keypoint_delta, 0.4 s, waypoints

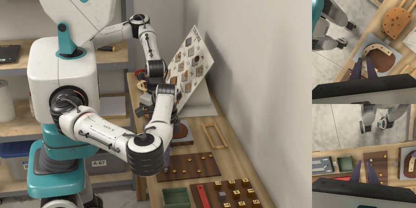R 35 860 1027, 0 100 0, 10 0 99, 22. L 2 889 1254, 0 100 0, 63 0 77, 17. Base. Camera 957, 0 53 85, 100 0 0

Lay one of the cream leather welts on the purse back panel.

R500500500 L500502499489500487510500513 B500500500
